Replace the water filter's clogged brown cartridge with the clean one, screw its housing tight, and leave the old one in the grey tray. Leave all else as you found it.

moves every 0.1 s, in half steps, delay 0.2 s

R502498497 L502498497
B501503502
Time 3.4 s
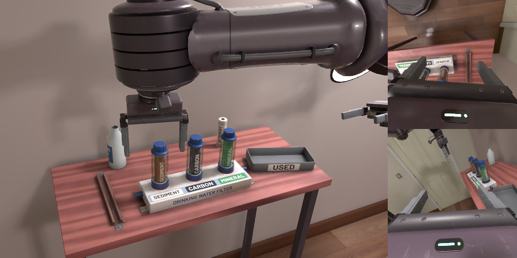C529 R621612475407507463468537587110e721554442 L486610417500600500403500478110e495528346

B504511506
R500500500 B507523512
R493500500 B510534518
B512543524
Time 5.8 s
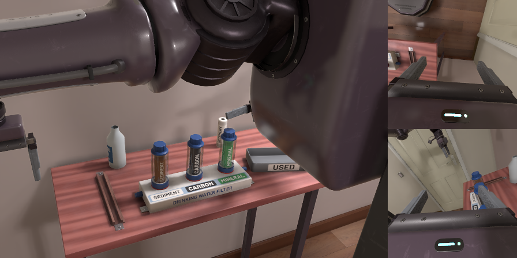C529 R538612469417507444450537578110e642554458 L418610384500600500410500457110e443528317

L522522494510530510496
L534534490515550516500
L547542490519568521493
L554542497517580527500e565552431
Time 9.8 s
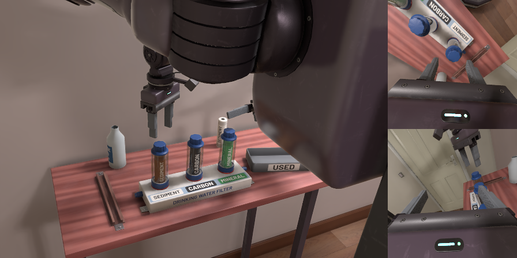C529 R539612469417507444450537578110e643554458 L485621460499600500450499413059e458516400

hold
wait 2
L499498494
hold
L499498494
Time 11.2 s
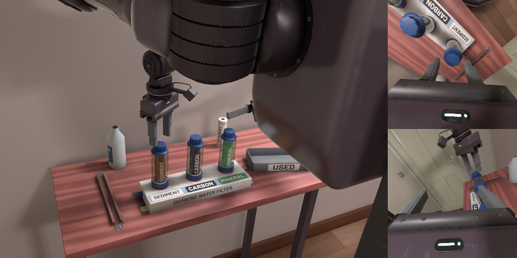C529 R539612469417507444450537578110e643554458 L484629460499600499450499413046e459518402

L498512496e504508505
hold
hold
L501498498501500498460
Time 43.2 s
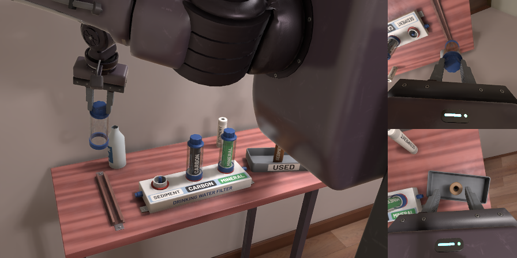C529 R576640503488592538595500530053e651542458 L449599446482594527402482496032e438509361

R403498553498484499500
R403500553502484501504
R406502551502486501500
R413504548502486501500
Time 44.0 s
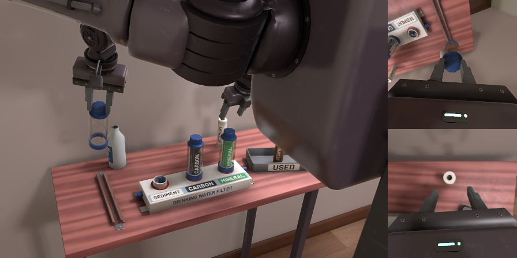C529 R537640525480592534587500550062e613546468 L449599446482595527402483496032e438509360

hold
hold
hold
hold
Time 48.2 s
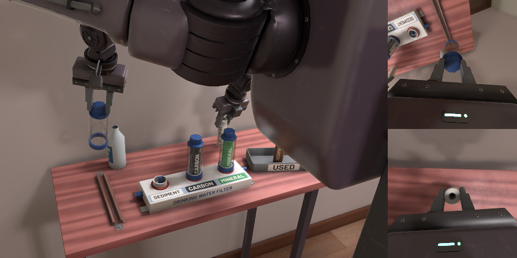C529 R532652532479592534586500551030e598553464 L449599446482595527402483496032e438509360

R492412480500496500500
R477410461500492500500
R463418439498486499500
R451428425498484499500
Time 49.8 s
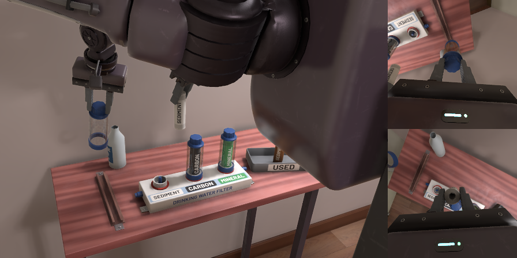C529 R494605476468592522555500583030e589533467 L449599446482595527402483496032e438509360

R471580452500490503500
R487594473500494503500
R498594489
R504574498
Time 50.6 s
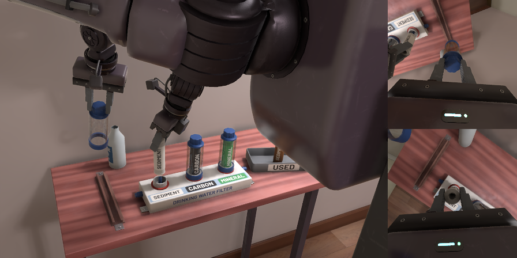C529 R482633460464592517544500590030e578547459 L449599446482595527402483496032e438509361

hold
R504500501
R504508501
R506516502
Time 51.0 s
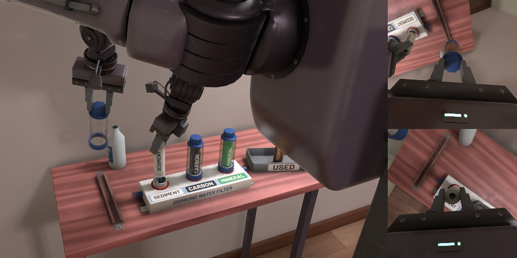C529 R482634460465592517544500590030e578547459 L449599446482595527402483496032e438509361

R504520501
R504522498
R504522498
R504528498
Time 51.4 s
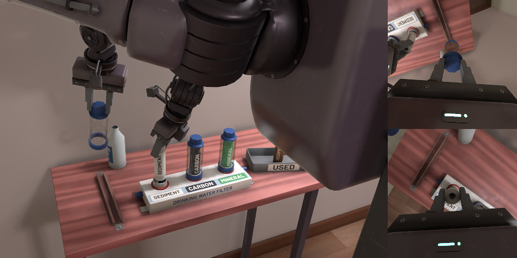C529 R483638461465592517544500590030e578549458 L449599446482595527402483496032e438509361

R504532501
R504532501
R504522501
hold
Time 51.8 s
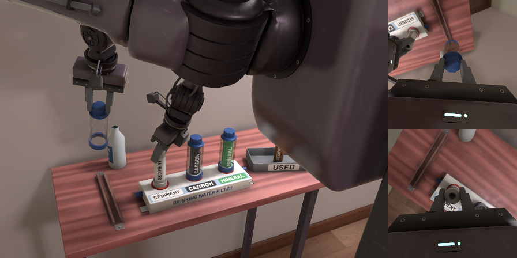C529 R483642460464592517544500590030e577550457 L449599446482594527402483496032e438509361

hold
R506504499
R503500500500500500523
hold
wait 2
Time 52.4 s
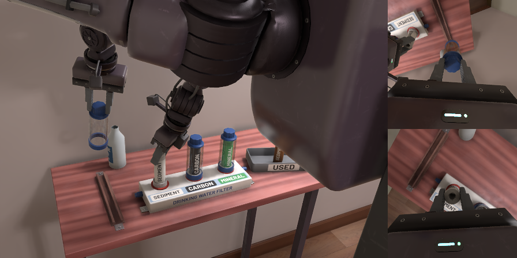C529 R483644460464592517544500590030e577551457 L449599446482595527402483496032e438509361

hold
R504496498
R507492497
R512476497
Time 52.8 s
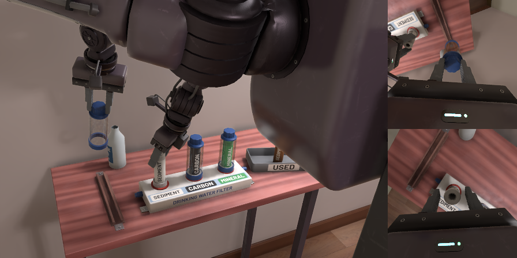C529 R482644460464592517544500590053e577551456 L449599446482595527402483496032e438509361

R520458492
R532432486
R547416487501502498503 L507498500
R565416495501504498500 L525496506495500496500
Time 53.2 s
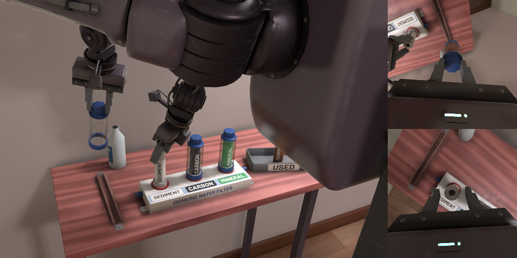C529 R484639460464592517544500590053e580549459 L449599446482595527402483496032e438509361

R585432505501506498504e565464532 L547494514490500493500
R600450518501510498500 L573492528484500491500
R609468527502512497503 L596492538479500488500
R613484532505512496500 L608494541478500486500e552486609
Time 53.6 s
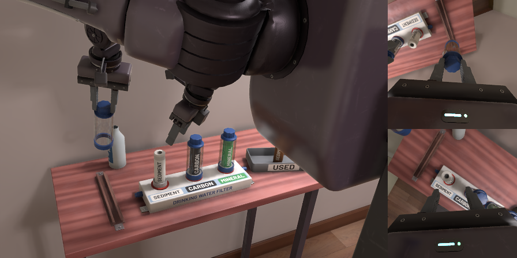C529 R497622459465592519546499589057e592542466 L453599447485596524401485496032e440508365

R610494535504512498500 L607496540478500486500
R606502535504512498500 L591500531479500488500
R598506531502512497503 L571508522485500489500
R576506525502510497500 L539522511493500493500
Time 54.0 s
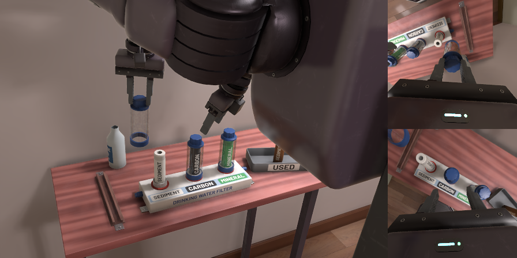C529 R521618466469592525554496584060e613538470 L475598457494600508400495498032e450505387

R550506516504506498500 L512528501
R524504505 L498520496
hold
hold
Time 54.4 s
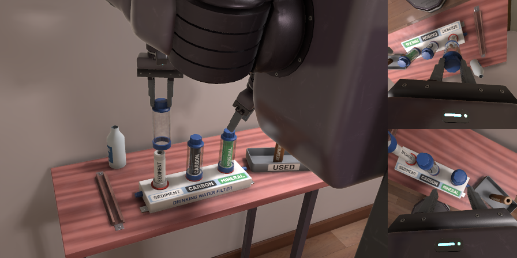C529 R538619472472591529560493580063e628537468 L485602460500600500400500498032e455508396

hold
hold
hold
R500500500
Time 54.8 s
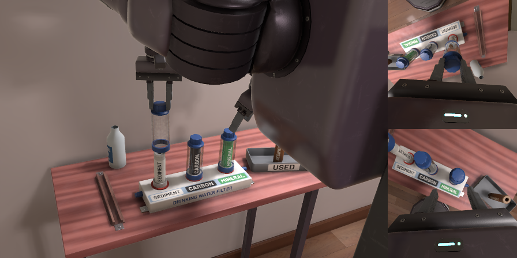C529 R539620472472591529560493580063e629537468 L485603460500600500400500498032e455509396

R499500502 L498498496
hold
R500498497
hold
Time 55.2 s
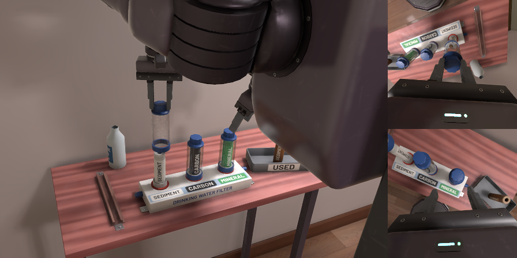C529 R539620473472591529560493580063e629537468 L485603460500600500400500498032e455509396

hold
L502510497
L502524497
L501532496e509514514
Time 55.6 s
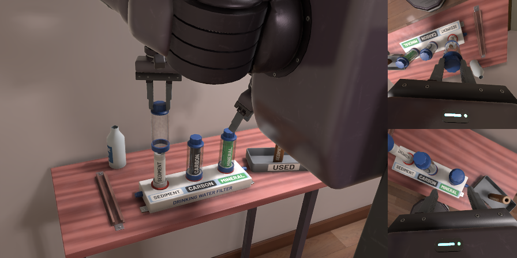C529 R538620473472591529560493580063e629537468 L484603460500600501400500498032e455509396

L501538496
L500558497500500500500
L500576497
L501576496
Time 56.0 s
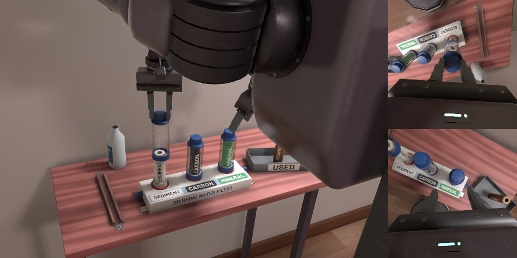C529 R538620473472591529560493580063e629537468 L485612460500600500400500498032e455512397

L502566497
L501546498e512524514
L500530497
L502520497
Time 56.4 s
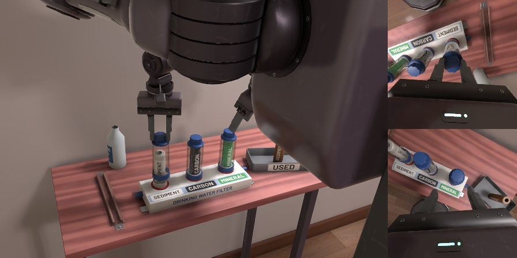C529 R538620473472591529560493580063e629537468 L485628460500600500400500498032e457521400

L501518496
L500520497
hold
L498520496
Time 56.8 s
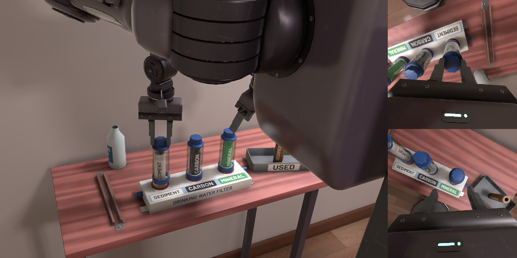C529 R539620472472591529560493580063e629537468 L485630460499600500400499498032e458523402

hold
hold
L498514496
L498508496
L498500496
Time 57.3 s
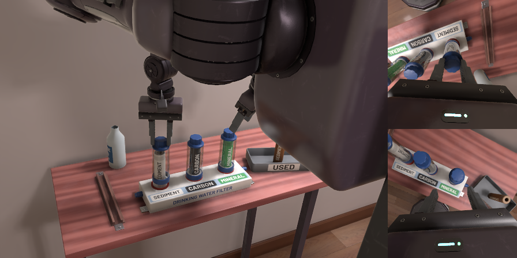C529 R539620472472591529560493580063e629537468 L485630460499600500400499498032e459523402

L499496494
L497494493
L497492493
hold
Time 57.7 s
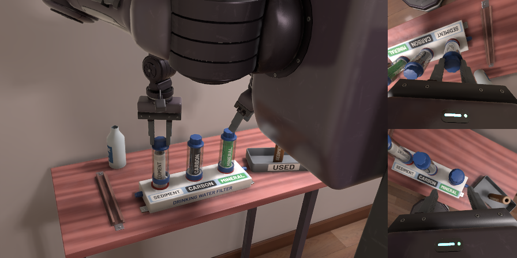C529 R538620473472592529560493580063e629537468 L484630460500600500400500498032e458523401

hold
hold
hold
hold
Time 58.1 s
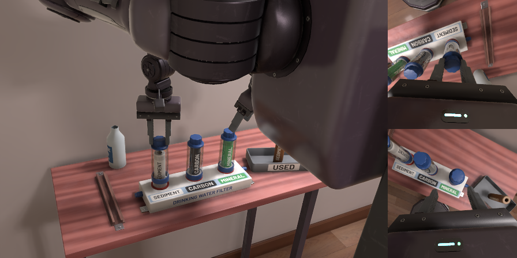C529 R538620472472591529560493580063e629537468 L484629459500600500400500498032e457522400

hold
L500498497
hold
hold
hold
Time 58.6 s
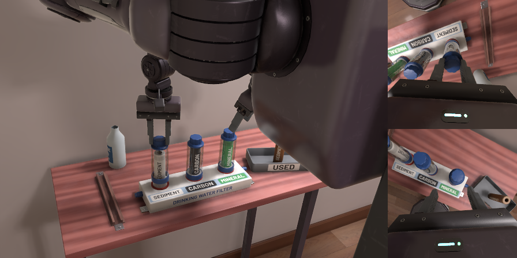C529 R538620473472591529560493580063e629537468 L484629459500600500400500498032e457522400

L500500497
L500502497
L500506497
L501508498
L502508497
L502508497
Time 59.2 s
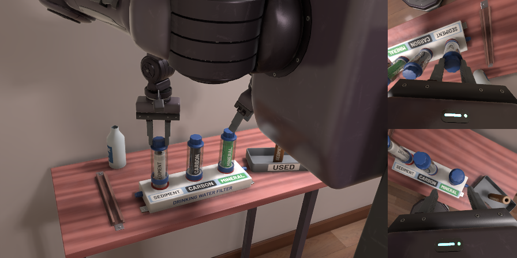C529 R538620473472591529560493580063e629537468 L484630459500600500400500498032e457523400

L501508498
L501506498
hold
hold
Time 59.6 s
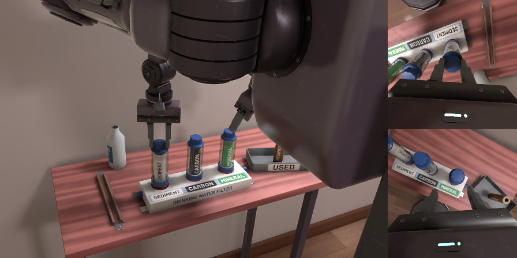C529 R539620473472591529560493580063e629537468 L484632459500600500400500498032e458524401

L500506497500532500500
L500506497500566500500e512486511
L500506497500588500500
L500508497500598500500
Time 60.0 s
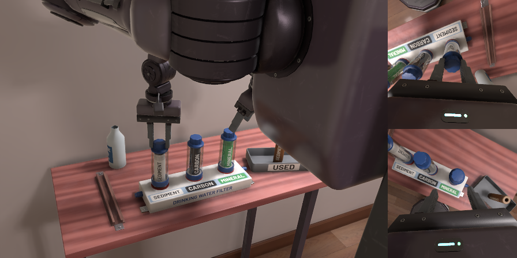C529 R539620472472591529560493580063e629537468 L484632459500600500400500507032e458524401

L500508497500604500500e509490509
L500508497500606500500e502504504
L501508498500606500500e499510502
L501508498500606500500e502506504
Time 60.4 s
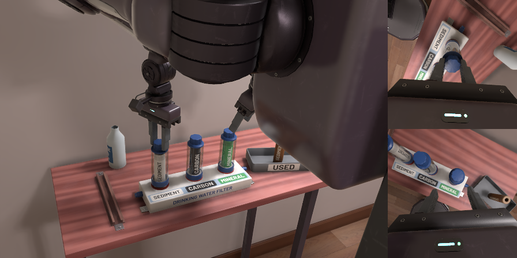C529 R539620472472591529560493580063e629537468 L484632459500600500429500570032e460519403

L502508497500606500500e502506504
L502508497500606500500e500508503
L501508496500606500500e505504504
Re496498502 L501508496500608500500e505506504
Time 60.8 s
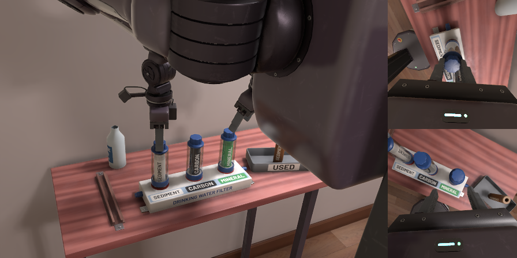C529 R538620472472591529560493580063e629537468 L484632459500600500500500600032e460520403

L501508496500608500500e500508503
L501508496500606500500e504502505
L501508496500606500500e504504505
L501508496500606500500e505514504
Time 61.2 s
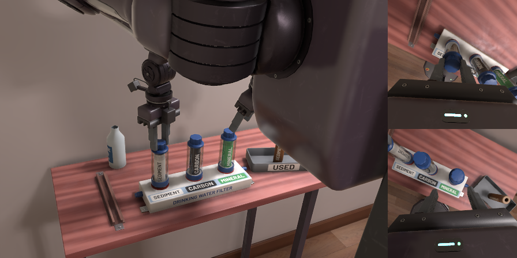C529 R539620473472591529560493580063e628536468 L484632460500600500572500570032e460519403

L501508496498606499500e502508504
L501508496500606500500e502506504
L501508496500608500500e502506504
L501508496498608499500e504506505
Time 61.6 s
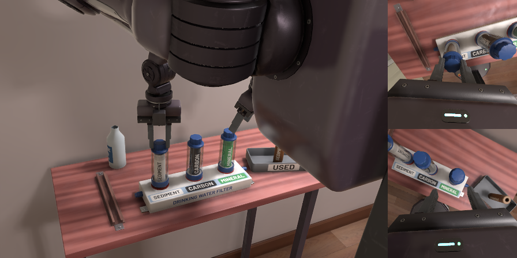C529 R539620472472591529560493580063e628537468 L484632460500600500600500499032e460519403

L501508496500606500500e508510506
L501508496500606500500e506512505
L501506496500606500500e505504506
L500506497500606500500e504502505
